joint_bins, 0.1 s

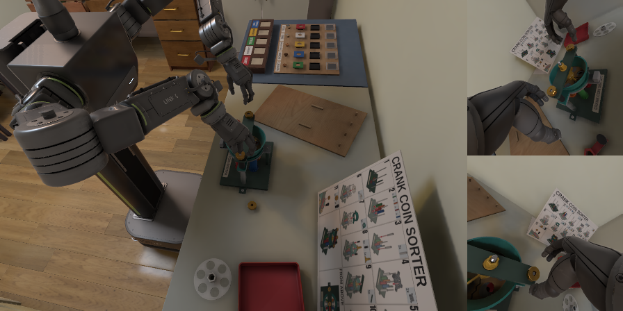R joints 118 35 -120 118 66 -76 107, 510 -131 1016, 0 0 -100, 94 -34 0, 52, tips 12 7 104, 20 72 105, 6 71 105, -8 34 55, -18 33 50. L joints 119 43 -123 123 69 -43 56, 474 81 1009, 0 0 -100, -82 58 0, 53, tips 12 -6 105, 20 -72 105, 5 -72 105, -8 -34 55, -18 -33 50. Torso joints 722. Base. Camera 629 -543 1556, -19 57 -80, 98 19 -10

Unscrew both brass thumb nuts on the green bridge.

128 128 128 128 128 128 128 165 128 128 128 128 128 128 128 128 128 128 128 128 128 128 128 126 125 129 120 145 134 101 167 128 128 128 128 128 128 128 128 128 128 128 128 128 128 128 128 128 128 128
